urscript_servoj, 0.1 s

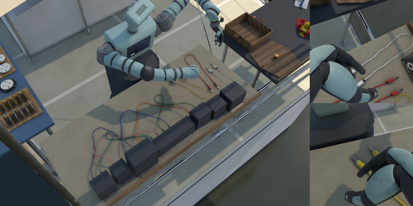R joints 108 3 -89 52 -103 140 70, 389 58 70, -17 -72 -67, -82 48 -31, 18, tips 13 18 104, 13 61 105, 5 37 62. L joints 116 131 -95 124 -97 71 -76, 437 419 220, 56 -66 -50, -18 -68 71, 18, tips 13 -18 104, 13 -61 105, 5 -36 63. Torso joints 170. Base. Camera 1293 -692 1628, -45 30 -84, 60 80 -3
servoj([1.8776, 0.0545, -1.5453, 0.9033, -1.7993, 2.4385, 1.2194]) # right
rq_move(197) # right
set_thumb([0.013, 0.018, 0.104]) # right
set_index([0.013, 0.061, 0.105]) # right
set_middle([0.005, 0.037, 0.062]) # right
servoj([2.0237, 2.2779, -1.6563, 2.1723, -1.6928, 1.2387, -1.3188]) # left
rq_move(198) # left
set_thumb([0.013, -0.018, 0.104]) # left
set_index([0.013, -0.061, 0.105]) # left
set_middle([0.005, -0.036, 0.063]) # left
set_torso([0.170])
set_base([0.000, 0.000, 0.0000])

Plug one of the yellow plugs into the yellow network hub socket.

servoj([1.7845, 0.0674, -1.4363, 0.9013, -1.7533, 2.3671, 1.3750]) # right
rq_move(196) # right
rq_move(199) # left
set_thumb([0.012, -0.018, 0.104]) # left
set_index([0.013, -0.060, 0.105]) # left
set_middle([0.005, -0.037, 0.063]) # left
